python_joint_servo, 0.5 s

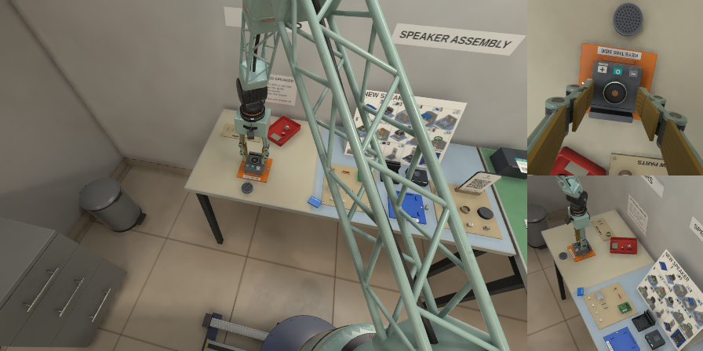R joints -32 56 99 0 24 31, 711 423 83, 0 0 -100, -1 100 0, 68. Torso joints 282. Base. Camera 51 227 901, 57 13 -81, 23 -97 0
arm.servo_j([-0.554, 0.985, 1.731, 0.007, 0.426, 0.538])
arm.gripper.move(0.068)
torso.move(0.282)
base.move(0.000, 0.000, 0.000)

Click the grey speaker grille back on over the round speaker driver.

arm.servo_j([-0.610, 0.932, 1.884, 0.009, 0.326, 0.593])
